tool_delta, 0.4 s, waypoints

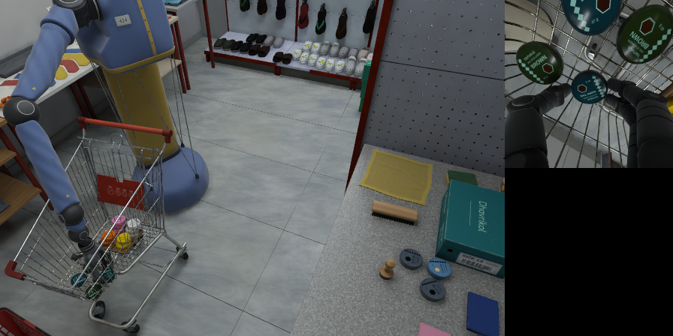R -721 1379 794, 13 98 -14, -14 16 98, 60, tips 0 -42 177, 15 40 178, -15 40 178. Base. Camera 1893, -3 69 72, 100 5 0

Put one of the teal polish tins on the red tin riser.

R497500485500500500484t500513497i500490498m500490498 B500500500
